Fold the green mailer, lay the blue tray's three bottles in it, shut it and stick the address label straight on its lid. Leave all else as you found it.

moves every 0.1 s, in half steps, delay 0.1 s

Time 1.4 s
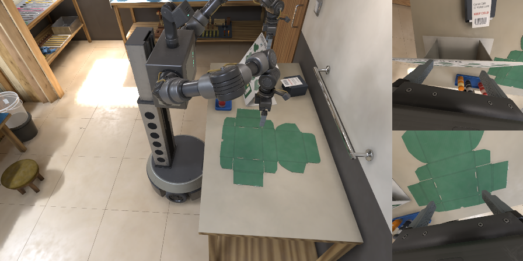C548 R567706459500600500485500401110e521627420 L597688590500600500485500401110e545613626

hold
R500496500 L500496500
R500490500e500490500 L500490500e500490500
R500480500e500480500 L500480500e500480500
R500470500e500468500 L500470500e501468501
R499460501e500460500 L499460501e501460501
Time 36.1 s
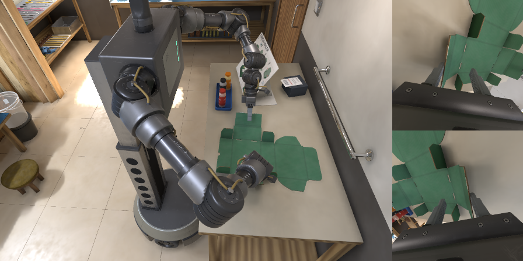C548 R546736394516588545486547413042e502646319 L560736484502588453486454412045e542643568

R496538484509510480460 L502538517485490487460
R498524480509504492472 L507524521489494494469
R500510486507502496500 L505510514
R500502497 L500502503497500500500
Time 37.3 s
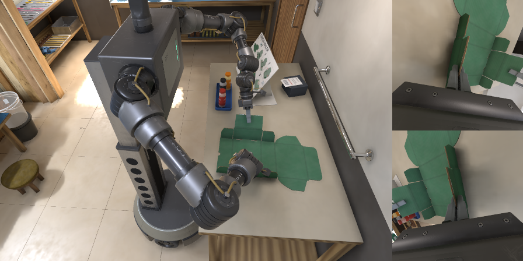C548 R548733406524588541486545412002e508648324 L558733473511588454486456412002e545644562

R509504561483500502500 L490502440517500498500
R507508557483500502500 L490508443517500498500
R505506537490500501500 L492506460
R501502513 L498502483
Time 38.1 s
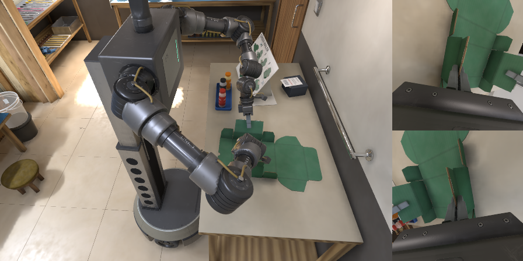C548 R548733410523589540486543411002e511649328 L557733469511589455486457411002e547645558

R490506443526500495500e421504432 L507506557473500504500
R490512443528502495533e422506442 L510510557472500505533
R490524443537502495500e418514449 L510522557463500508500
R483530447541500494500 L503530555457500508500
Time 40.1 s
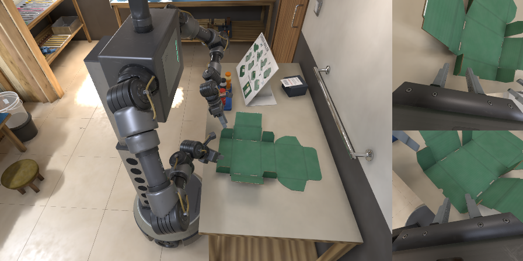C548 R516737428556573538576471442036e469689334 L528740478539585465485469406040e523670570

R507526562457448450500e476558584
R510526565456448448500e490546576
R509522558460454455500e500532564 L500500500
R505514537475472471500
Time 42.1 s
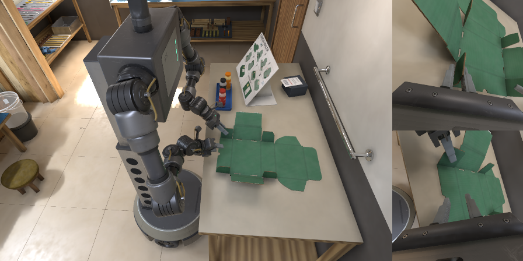C548 R518743442567562540571430488036e467699351 L531751474569566470485473405003e490698556

hold
hold
hold
hold
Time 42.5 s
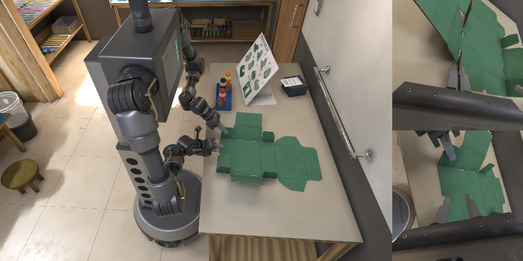C548 R518743442567562540571431488036e467699351 L531751474569565470485472405002e490698556

L504498499501500513500
L510494496499500531500
L513490496500500544500e587448536
L513492499502500537500e583442540
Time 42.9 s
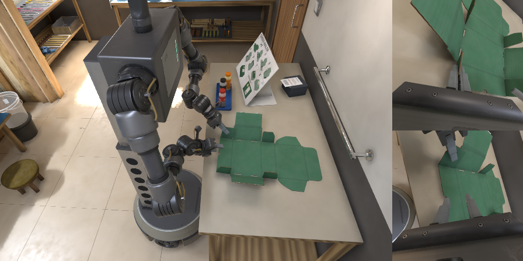C548 R518743442567562540571430489036e467699351 L532750473558576470490470405002e498694560

L510494502501500527500e559452535
L504496502501498521500
L503496500501498521500e521478519
L503498500502500520500e518484507
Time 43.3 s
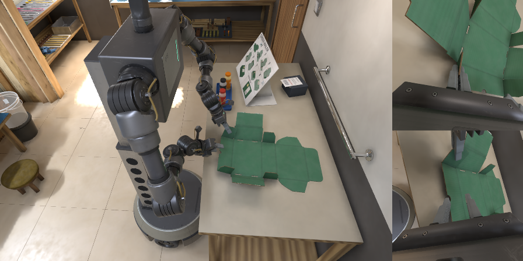C548 R518743442567562540571430489036e467699351 L535748473546584470495469405002e506686565

L503500503502500520500e519492493
L501502504501498521500
R507506504500500497500 L506502503502498526500e539498465
R514516509499500493500 L508504503502498531500e566484453
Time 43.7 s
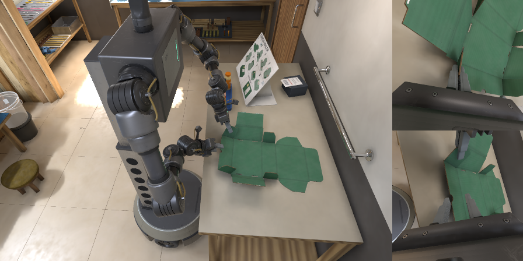C548 R518743442568562540571430489036e467699351 L536748473535589471499469405002e511685563

R519522515499500490500 L511504503503498535500e577476451
R524526516499500490500 L513504505503496538500
R531532520497500486500 L508502503504496527500
R535538522496500484464 L503502503503498514500
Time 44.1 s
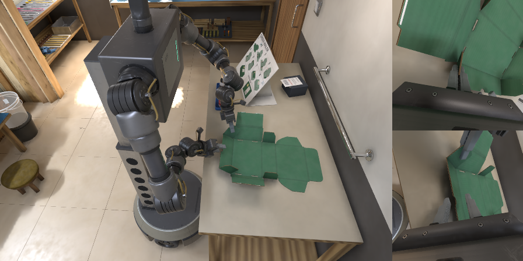C548 R523749446572557539565425489036e468701356 L538747473517595472506471405002e522681556

R524528519497500489500
hold
hold
hold
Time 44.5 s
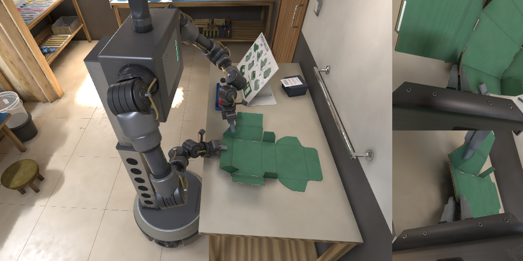C548 R526752448575553539561421490004e468702360 L538748474516595472506471405002e523681555

R499502499500500500500
L500500500
hold
L500500500501498501520
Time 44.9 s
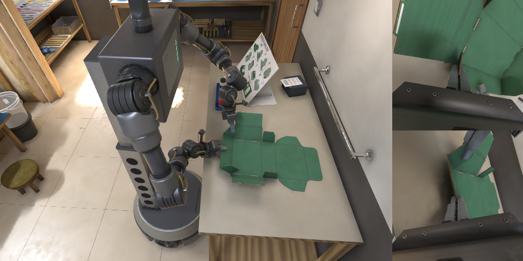C548 R526752448576552539560421490003e468702360 L538748474515595472507471404002e523681555

hold
hold
hold
L500498500499502499500
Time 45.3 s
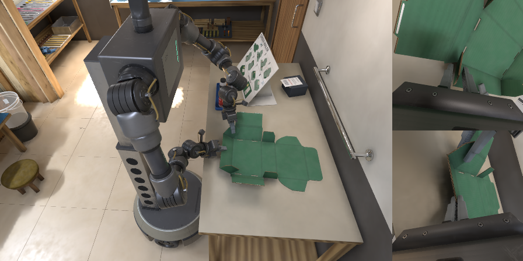C548 R526752448576552539560421490003e468702360 L538748474514595473508472404022e523681555

L498488507490510496500
R501500499500500506500 L497476514480518494500
R506496500504500521500 L500468520473524492500
R511492500508500540500 L507464519470524492500
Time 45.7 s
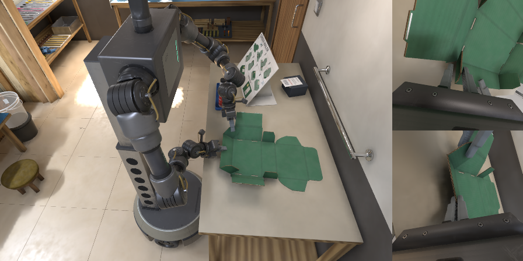C548 R526752448574555539563423490003e469702359 L537744476514591462497462408022e518678565

R516490499509500550500e567460455 L532468508478520494500
R516490496507500548500e577452454 L561476491487514498500
R516492496507498548500e580450462 L581484481496508504513
R517494495507498545500e583448476 L584490478504506507500
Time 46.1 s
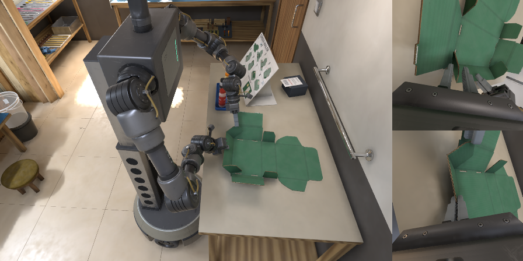C548 R529749448554573543583447486003e483694351 L547739476511586451486452413022e520674569

R516496493506500547500e588448491 L585492479508504509500
R516498493507500551500e585452508 L594496479515506510500
R519500493507500554500e577458520 L601500478522506512500
R519500493509500558500 L607508473528508512500
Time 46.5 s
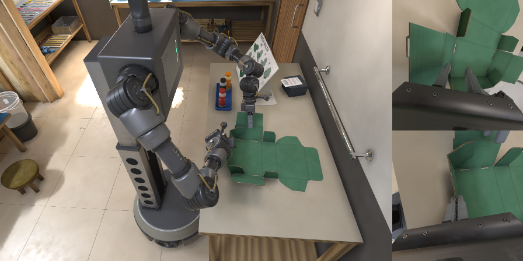C548 R533748448529583547596475484003e498685351 L565738472503591458486459410035e535669554

R517502492507500557500 L602518471531506512500
R510504493503500538500 L590528472531504512500e573448353
L576532475532504511491e561438344
L554536481525502506500e538452364
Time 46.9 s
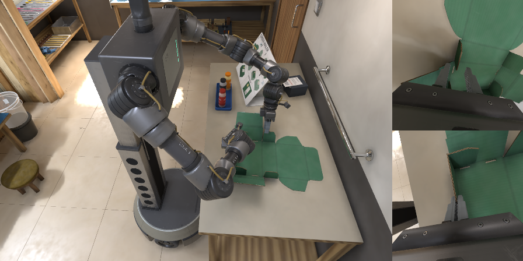C548 R536747447508586550599501484003e506680355 L583743466493597477485476404035e550659526

L531544487516502502500
L511542495507500499500
L503526500
hold
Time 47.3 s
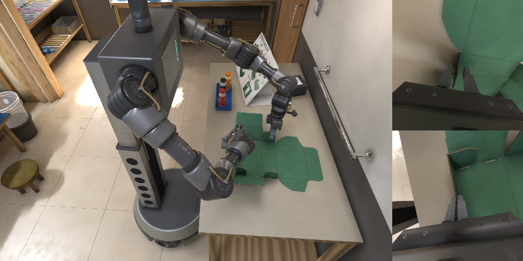C548 R535747446508586550599500484003e506680355 L587750464492598484485483403026e551657512

hold
hold
hold
L500500500
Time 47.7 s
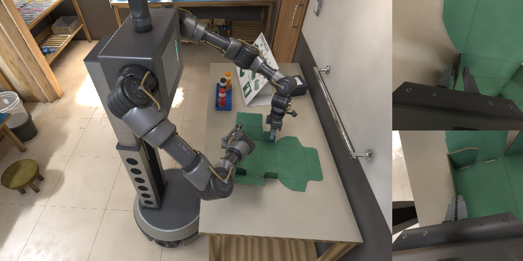C548 R535747446508586550599500484003e506680355 L587750464493599484485483403026e551657512

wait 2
L504500499
L507500496501500501474
L507500496
hold
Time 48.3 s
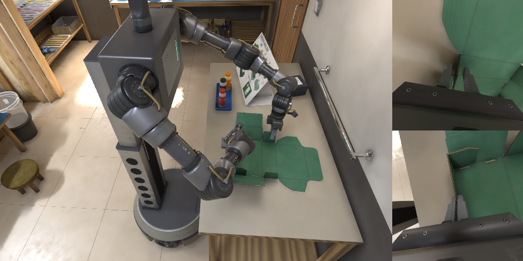C548 R535747446508586550599500484003e506680355 L588750464492599485485484403020e551657509

hold
L500500500
hold
L497500500500502497500
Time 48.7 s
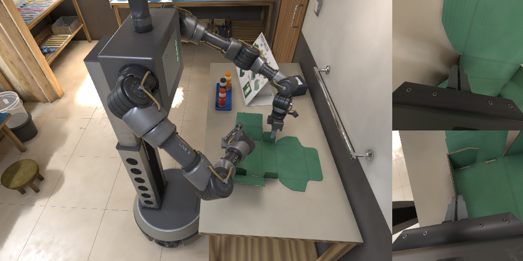C548 R535747446508586550599500484003e506680355 L588750464492599485485484402002e551657509

L486492500502502487500
L476482501505502476500
R497504503500500503500 L465478503505504470500
L456480503505504470500
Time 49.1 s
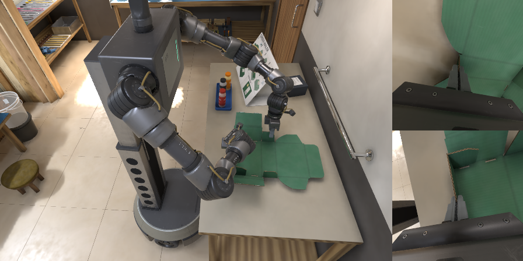C548 R535747446506586550599502485003e506680355 L585747464507599488482490402003e550660521

L450488503505502473500
L446494499505500476500
L446502499505500476500
L445510500503498475500
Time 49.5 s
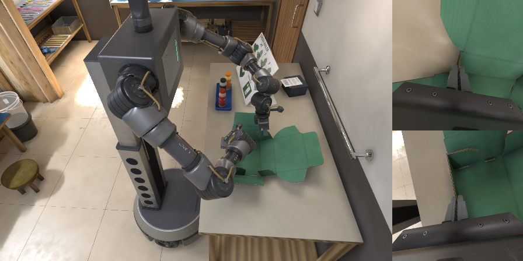C548 R534747446505587550599503485003e507680355 L578745465528596493483498401003e547664529

L449518502499500470500
L452528502496502467500
L458536502494502464500
L463540499494502464500e494502522
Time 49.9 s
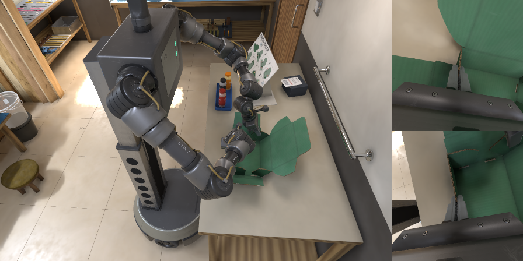C548 R534747446506587550599502485003e507680355 L570746465552585493485500401003e541670535

L472540499494504464500
L479538501494504467500
L486532503495504474500e537462431
L496522501497504486500e517484454
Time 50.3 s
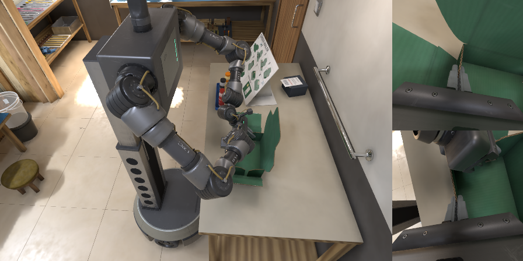C548 R534747446506587550599502484003e507680355 L565751466572569489485500401003e547663527

Le503500486
hold
hold
R506504503500500500522
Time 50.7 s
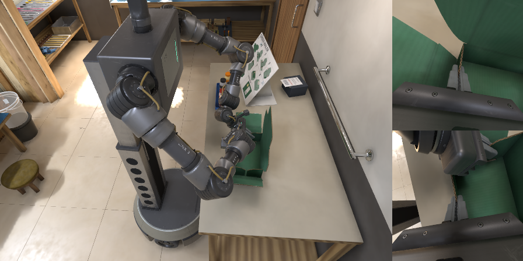C548 R534747446506587550599502484003e507680355 L564751466573567488484500401002e548663525

hold
hold
hold
R501502501
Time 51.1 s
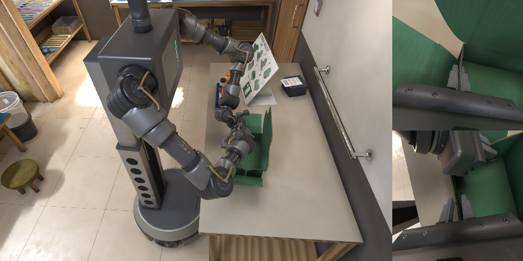C548 R535748447506587549599502484025e507680356 L564751466573567488484500401002e548663525

hold
hold
hold
R501498499
R496470476503504500500
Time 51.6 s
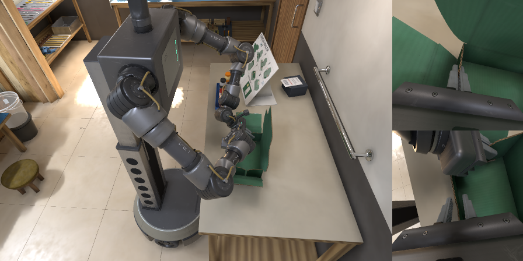C548 R535748447506587550599502484025e507680355 L564751466573567488484500401002e548663525

R486434447504512502500
R465432423508532503500
R448458414515552505500
R433480409520566506500
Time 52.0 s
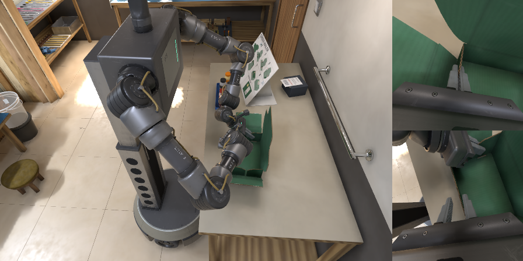C548 R529737434515584552594504465025e497678339 L564751466573567488484500401002e548663525

R431484408522570506505
R443492408524570508500
R460502409527568510500e346476420
R482514409531564515500e371466438
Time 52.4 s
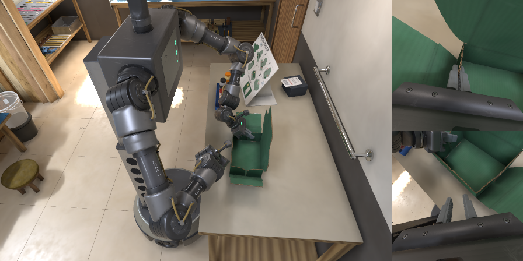C548 R517735416536577553568518428030e466677320 L564751466573567488484500401002e548663525

R501522408535562516500e395464454
R512530405538562516500e413468464
R516530407538562516500
R527530410538560516500
